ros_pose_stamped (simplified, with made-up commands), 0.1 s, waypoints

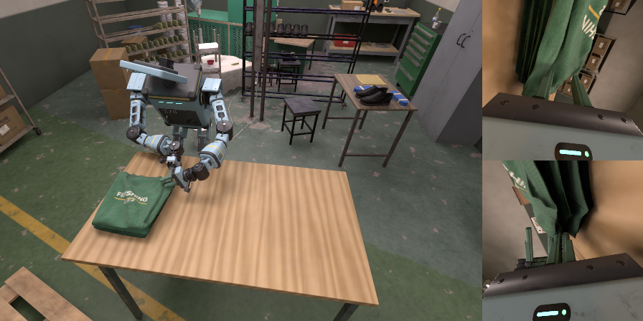R 658 127 53, 94 8 -32, -32 -1 -95, 3. L 710 123 87, 17 -92 -35, 6 -35 93, 35. Base. Camera 1582 641 1045, -75 -10 -65, -14 99 1
right_pose: {position: {x: 0.6584, y: 0.1268, z: 0.0535}, orientation: {x: -0.595, y: 0.554, z: -0.389, w: 0.433}}
right_gripper: {position: 0.0031}
left_pose: {position: {x: 0.7096, y: 0.1227, z: 0.0872}, orientation: {x: 0.820, y: 0.071, z: 0.052, w: 0.566}}
left_gripper: {position: 0.0350}
base: {forward: 0.0000, left: 0.0000, turn_left: 0.000}

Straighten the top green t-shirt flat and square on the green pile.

right_pose: {position: {x: 0.6584, y: 0.1267, z: 0.0534}, orientation: {x: -0.595, y: 0.553, z: -0.390, w: 0.434}}
right_gripper: {position: 0.0035}
left_pose: {position: {x: 0.7094, y: 0.1217, z: 0.0873}, orientation: {x: 0.835, y: 0.069, z: 0.059, w: 0.543}}
base: {forward: 0.0005, left: 0.0002, turn_left: 0.000}
